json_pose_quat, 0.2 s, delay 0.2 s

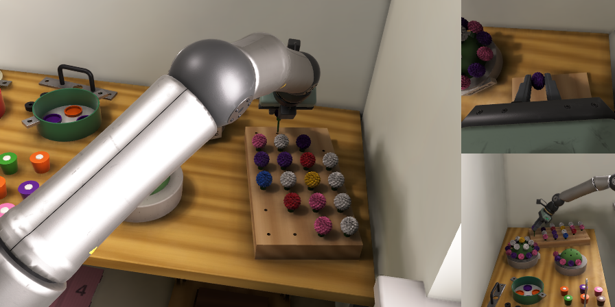R 744 -304 108, 63 11 -77, 18 -98 0, 24. Camera -218 -307 736, 78 9 -62, 14 -99 4
{"arm": {"position": [0.744, -0.304, 0.108], "rotation": [0.030, -0.936, -0.086, -0.340], "gripper": 0.024}}

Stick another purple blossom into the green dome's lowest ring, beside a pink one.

{"arm": {"position": [0.731, -0.277, 0.136], "rotation": [0.089, -0.955, -0.070, -0.275], "gripper": 0.020}}
